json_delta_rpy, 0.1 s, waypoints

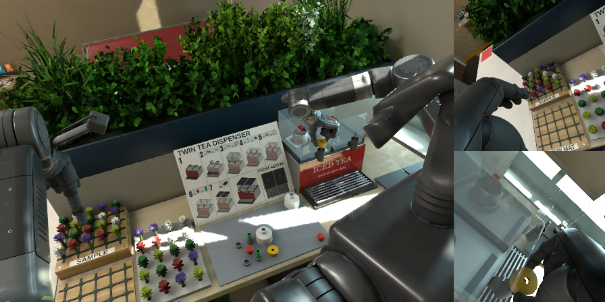R 503 -297 1045, 0 -3 -100, -10 -99 3, 18, tips 15 24 124, 16 68 125, 6 45 63, -10 42 56, -22 42 51. L 378 464 1313, 0 0 -100, -100 0 0, 96, tips 15 12 123, 21 -106 124, 4 -106 125, -13 -107 122, -28 -104 102. Base. Camera -143 393 1670, 74 -36 -56, -51 -85 -13

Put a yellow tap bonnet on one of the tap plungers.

{"right": {"position": {"x": -0.8, "y": -0.3, "z": -4.1}, "grip": 0.03, "thumb": {"thumb_x": 1.7, "thumb_y": 18.3, "thumb_z": -4.7}, "index": {"index_x": 2.2, "index_y": -17.9, "index_z": -5.0}, "middle": {"middle_x": 0.0, "middle_y": 0.0, "middle_z": -0.1}, "ring": {"ring_x": -0.5, "ring_y": -0.5, "ring_z": 0.6}, "little": {"little_x": 0.4, "little_y": 0.0, "little_z": -0.1}}, "left": {"position": {"x": -0.4, "y": 0.6, "z": -0.1}, "rotation": {"roll": 0.1, "pitch": 0.0, "yaw": 0.0}}, "base": {"forward": 0.6, "left": 0.1, "turn_left": 0.0}}
